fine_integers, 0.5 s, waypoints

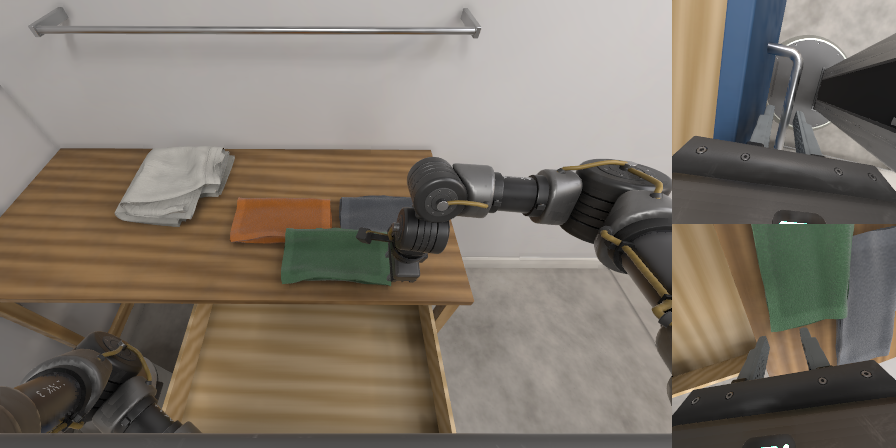R 479 -126 912, 24 7 -97, 97 0 24, 44. L 94 67 735, 10 -26 -96, -99 0 -10, 28. Base. Head 0 52. Camera 125 0 1521, 61 0 -79, 0 -100 0
47862,-12614,91174,21172,21278,3331,4386,9415,6711,73503,21042,-21355,3931,2767,0,0,0,2,9090

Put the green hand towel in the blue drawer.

47861,-12611,91173,21172,21278,3331,4386,9437,8093,79383,20702,-21726,3774,3167,-2,0,-1,8,9089
